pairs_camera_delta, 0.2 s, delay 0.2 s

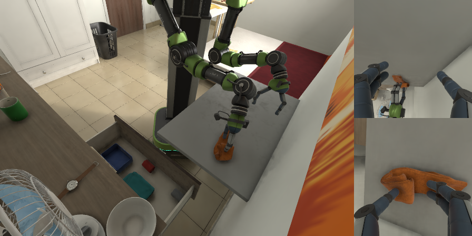R 214 104 742, -11 77 62, 27 -58 77, 56, tips 0 -38 146, 12 36 147, -12 35 147. L 446 -57 870, -41 88 25, 78 48 -40, 100, tips 0 59 145, 12 -58 146, -12 -58 147. Base. Camera 1487, 7 -68 -73

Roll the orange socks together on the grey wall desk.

R: position x=+2 y=-5 z=+2 rotation rx=+2.4 ry=+0.7 rz=-0.3 grip=+4 thumb thumb_x=+0 thumb_y=-2 thumb_z=+0 index index_x=+0 index_y=+2 index_z=+0 middle middle_x=+0 middle_y=+2 middle_z=+0 | L: position x=+0 y=+0 z=+0 grip=+1 thumb thumb_x=+0 thumb_y=+0 thumb_z=+0 index index_x=+0 index_y=+0 index_z=+0 middle middle_x=+0 middle_y=+0 middle_z=-1 | base forward=+0 left=+0 turn_left=+0.0
